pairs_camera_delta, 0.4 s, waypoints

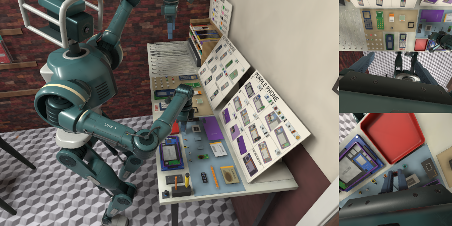R 69 70 1047, 2 76 65, 28 -63 73, 13. L 10 -385 1025, 2 76 65, -11 65 -75, 110. Base. Camera 776, -2 -76 -65

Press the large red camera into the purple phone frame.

R: position x=-25 y=+7 z=-14 rotation rx=-0.7 ry=-39.5 rz=-33.9 grip=-2 | L: position x=+0 y=+0 z=+0 | base forward=+0 left=+0 turn_left=+0.0
